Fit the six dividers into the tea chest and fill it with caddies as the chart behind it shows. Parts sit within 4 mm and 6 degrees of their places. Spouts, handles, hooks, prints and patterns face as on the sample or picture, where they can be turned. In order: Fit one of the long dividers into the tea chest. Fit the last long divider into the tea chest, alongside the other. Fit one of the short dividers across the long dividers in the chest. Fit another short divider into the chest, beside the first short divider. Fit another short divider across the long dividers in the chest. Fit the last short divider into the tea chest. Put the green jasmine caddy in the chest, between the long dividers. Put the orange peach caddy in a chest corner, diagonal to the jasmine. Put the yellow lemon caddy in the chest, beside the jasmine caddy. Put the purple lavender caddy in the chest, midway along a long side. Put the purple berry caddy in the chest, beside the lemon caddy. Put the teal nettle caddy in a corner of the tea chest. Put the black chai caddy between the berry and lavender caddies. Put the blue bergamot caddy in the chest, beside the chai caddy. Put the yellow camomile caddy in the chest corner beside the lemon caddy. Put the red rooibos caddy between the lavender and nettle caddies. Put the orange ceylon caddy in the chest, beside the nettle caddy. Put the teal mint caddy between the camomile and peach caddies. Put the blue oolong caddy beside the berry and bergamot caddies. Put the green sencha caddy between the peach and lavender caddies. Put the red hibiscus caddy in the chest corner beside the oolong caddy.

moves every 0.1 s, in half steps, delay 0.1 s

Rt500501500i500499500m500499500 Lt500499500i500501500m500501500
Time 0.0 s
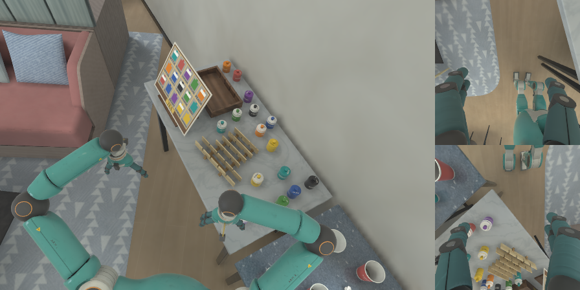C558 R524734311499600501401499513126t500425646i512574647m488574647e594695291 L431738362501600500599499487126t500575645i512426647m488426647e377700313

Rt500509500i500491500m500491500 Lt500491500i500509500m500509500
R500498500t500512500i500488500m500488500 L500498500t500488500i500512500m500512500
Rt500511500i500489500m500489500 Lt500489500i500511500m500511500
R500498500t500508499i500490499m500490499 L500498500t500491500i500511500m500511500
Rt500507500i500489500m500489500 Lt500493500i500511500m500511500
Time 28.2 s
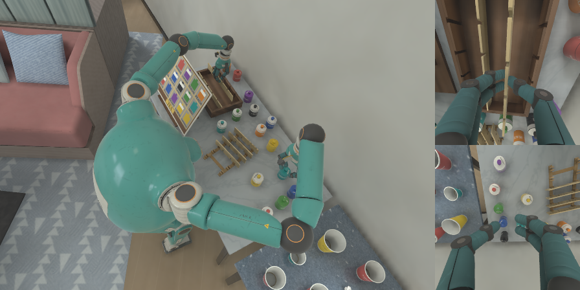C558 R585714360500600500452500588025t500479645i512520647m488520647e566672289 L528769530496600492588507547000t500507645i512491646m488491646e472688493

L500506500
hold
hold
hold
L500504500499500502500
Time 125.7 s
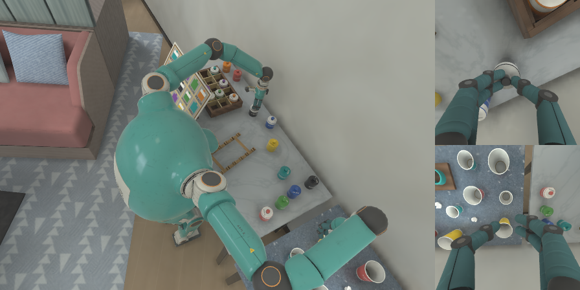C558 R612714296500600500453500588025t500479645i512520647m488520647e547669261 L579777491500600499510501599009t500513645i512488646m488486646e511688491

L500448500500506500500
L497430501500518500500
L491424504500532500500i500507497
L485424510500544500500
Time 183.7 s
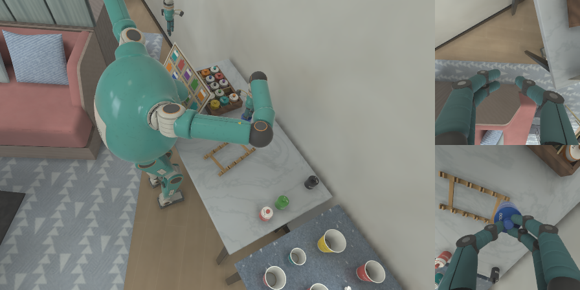C558 R557748454501600501546499589006t500487645i512514646m488506645e552683376 L450748603500600500502500400025t500522646i512480647m488480647e385672570

R422498606503520499500
R424496607500520500500e504498615
R424496607500518500500e492494620
R421498608503518499500e483498620
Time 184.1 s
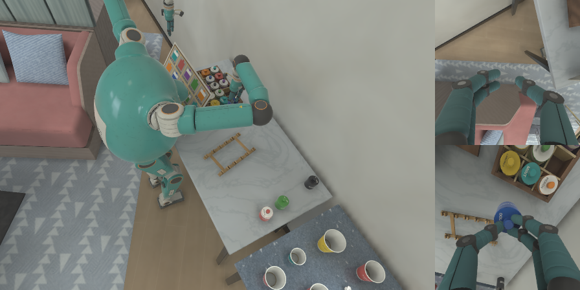C558 R542747474501600501557499582006t500487645i512514646m488506645e555683400 L450748603499600500502500400025t500522646i512480647m488480647e385672570

R421498608503518499500e473498617
R423502604500518500500
R422498606501518498500
R422498606503516499500
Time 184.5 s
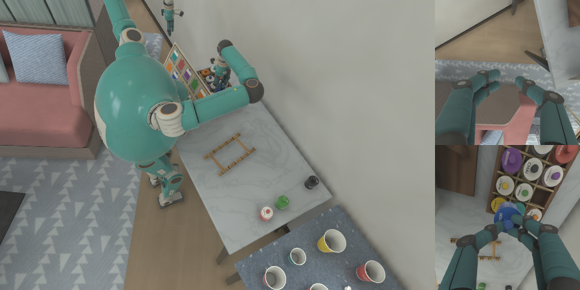C558 R523747499501600500568499573006t500487645i512514646m488506645e549682426 L450748603499600500502500400025t500522646i512480647m488480647e385672570

R422500606503514499500i500489496
R422502606503512499500e422502604
R428508600503510499500e418506593
R437522587503508499500e421518578
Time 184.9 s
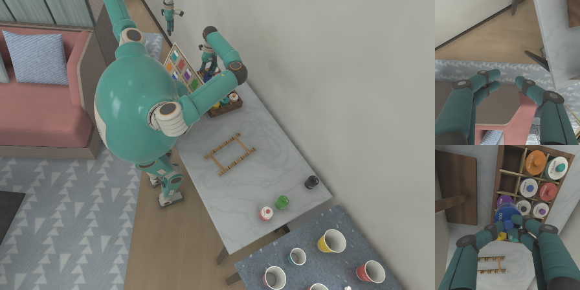C558 R506748522502600501575498566006t500487645i512514646m488506645e535683449 L450748603499600500502500400025t500522646i512480647m488480647e385672570

R455536560502506501500e441526553
R479542532
R495540509
R500528500
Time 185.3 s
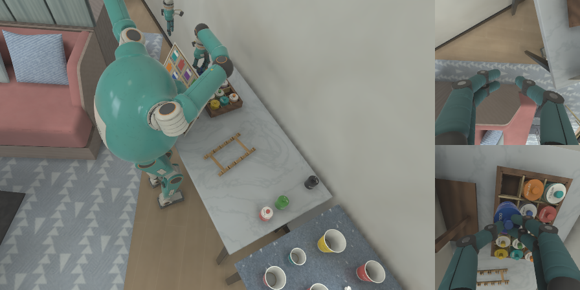C558 R498754533502600501578498563006t500487645i512514646m488506645e521688462 L450748603500600500502500400025t500522646i512480647m488480647e385672570

R500514500 L500500500
R500504500
Rm500498500
hold
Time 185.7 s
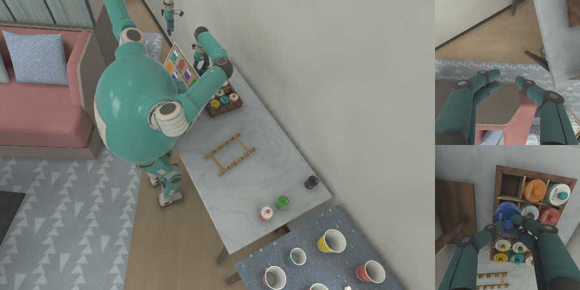C558 R498758533502600501578498563006t500487645i512514646m488506645e521691462 L450748603500600500502500400025t500522646i512480647m488480647e385672570

hold
R503508499499502497500
R503516499500502496500
R503526499
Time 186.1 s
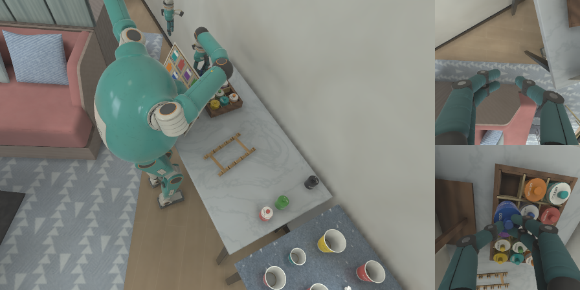C558 R499759533503600501578497562006t500487645i512514646m488506646e521691462 L450748603500600500502500400025t500522646i512480647m488480647e385672570

R501532498
R500542500
R500546500
R498544499
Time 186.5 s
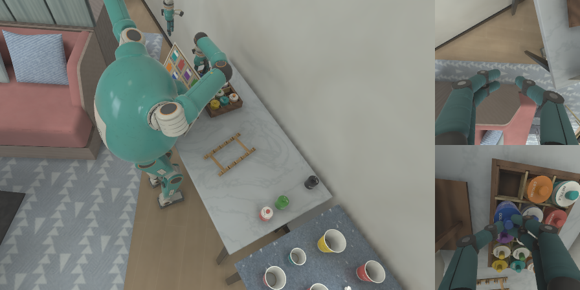C558 R499767533504600501578496562006t500487645i512514646m488506646e521695462 L450748603500600500502500400025t500522646i512480647m488480647e385672570

R500538500t500506497i500491496
R500528500t500502499i500497499m500499500
R500518500t500499500i500501500m500501500
R500508500t500498500i500502500m500503500
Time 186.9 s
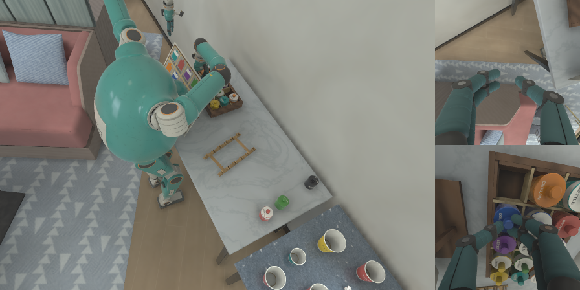C558 R499774533504600501578496562007t500486645i512514646m488506646e520700463 L450748603500600500502500400025t500522646i512480647m488480647e385672570

Rt500497500i500504500m500504500
Rt500496500i500504500m500505500
Rt500492500i500506500m500514500
Rt500491501i500503500m500511501
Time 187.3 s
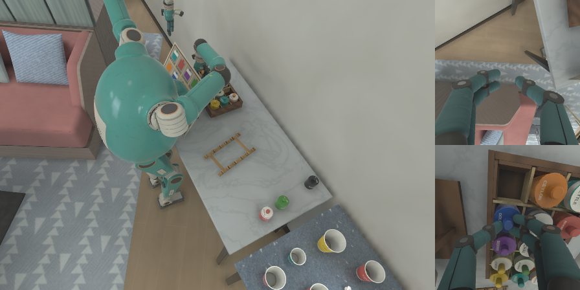C558 R499775533504600502578496562014t500483644i512518647m488510646e520700463 L450748603500600500502500400025t500522646i512480647m488480647e385672570

Rt500491501
R500486500t500493501e499484502
R500464500t500494501m500501500
R509450487t500500501i500499500m500499500
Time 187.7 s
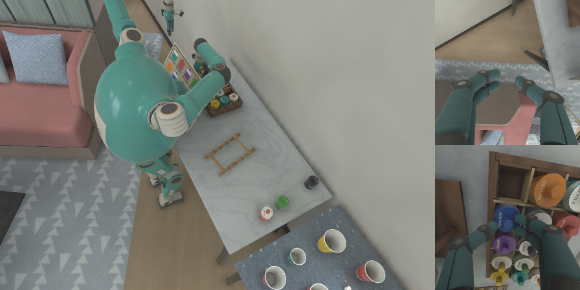C558 R499774533503600501578496562028t500475645i512520646m488520647e520699463 L450749603499600500502500400025t500522646i512480647m488480647e385672570

R521452464498502499500t500506499i500497499m500496499
R539464434498506499500t500505500i500501500m500501500
R552482408500510500500t500503499i500499499m500499499
R563496391499512502500t500501500i500502500m500502500e587480406
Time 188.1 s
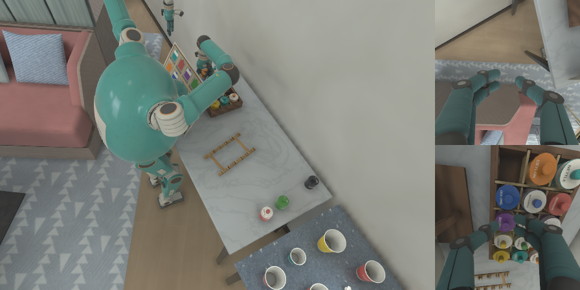C558 R505764523504600501580496560024t500478645i512519646m488519646e528692456 L450749603500600500502500400025t500522646i512480647m488480647e385672570

R566502386499514502500e578480398
R564504385499518502500e568486395
R563502386499522502500i500501501e557488390
R564504385497526501500
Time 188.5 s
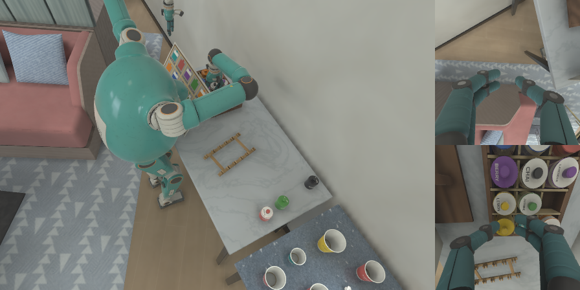C558 R519764499504600501587496550025t500478645i512520646m488520646e546688435 L450748603500600500502500400025t500522646i512480647m488480647e385672570

R565502387497528501500
R563504386499528502500
R563504386499528502500e518488379
R563504386497528501500
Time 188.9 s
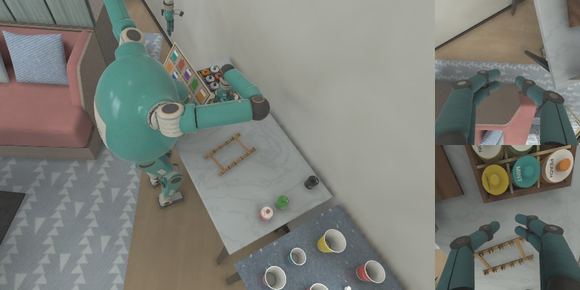C558 R531765477503600501594497534025t500478645i512521647m488520646e554687409 L450749603500600500502500400025t500522646i512480647m488480647e385672570

R565502387497528501500
R565502387500528500500
R565502387500528500500
R563504386499528502500e468486391
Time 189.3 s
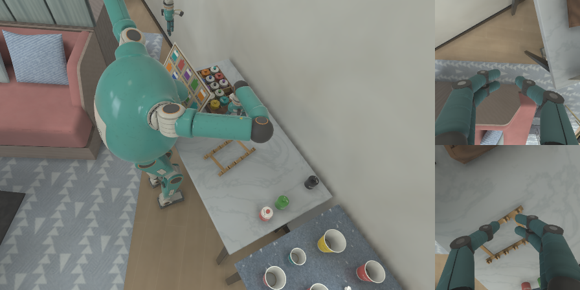C558 R547765450502600500599498511025t500478645i512521647m488520646e554685382 L450748603500600500502500400025t500522646i512480647m488480647e385672570

R563504386499528502500e462484399
R565502387500528500500e457486405
R563504386500528500500e454488415
R565502387500528500500
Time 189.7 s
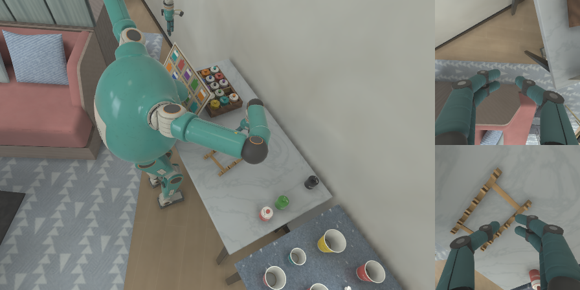C558 R561766426501600500599499490025t500478645i512521647m488520646e546682359 L450749603500600500502500400025t500522646i512480647m488480647e385672570

R565502387499528502500
R565504387499528502500
R562504388500528500500
R563502386498526499500
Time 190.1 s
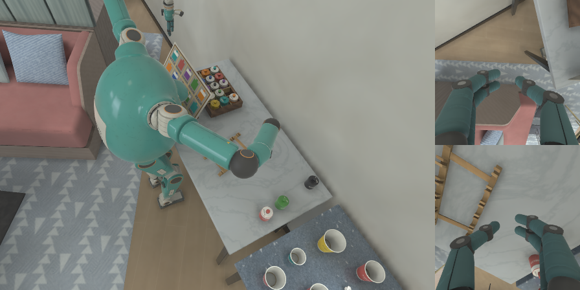C558 R575767401500600500595500469025t500478645i512521647m488520646e536680345 L450748603500600500502500400025t500522646i512480647m488480647e385672570

R565502387498524499500
R564502389500522500500
R562504388500520500500
R562504390500518500500e501506498
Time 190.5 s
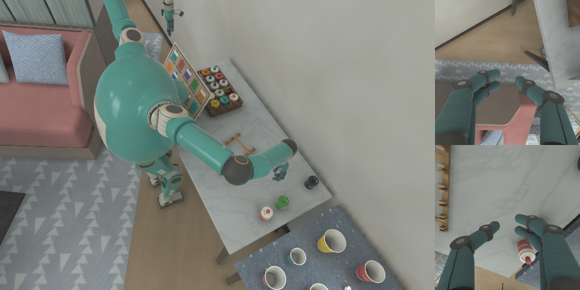C558 R589767377500600500588500453025t500478645i512521647m488520646e531680339 L450748603500600500502500400025t500522646i512480647m488480647e385672570

R561504394500514500500e506508505
R551502414498508499500e512508511
R534502439498506499500e512512508
R520502465e506508505
